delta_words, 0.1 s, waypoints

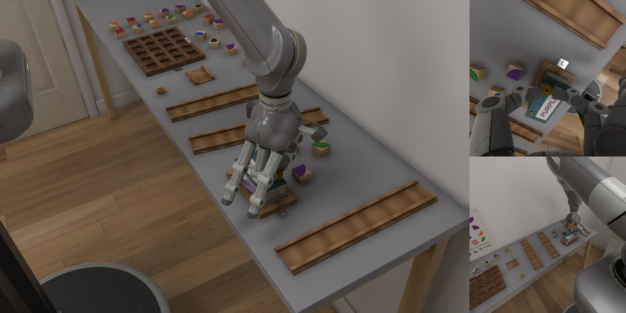R 43 650 687, 0 100 0, -61 0 -79, 16, tips 0 -23 159, 30 126 155, 0 17 161, -30 126 156. Camera 723, -4 66 75, 100 7 0

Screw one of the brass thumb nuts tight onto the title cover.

R left 1 down 2 away 2 cw 38 close 14t500515491i500500500m500477485r500500500
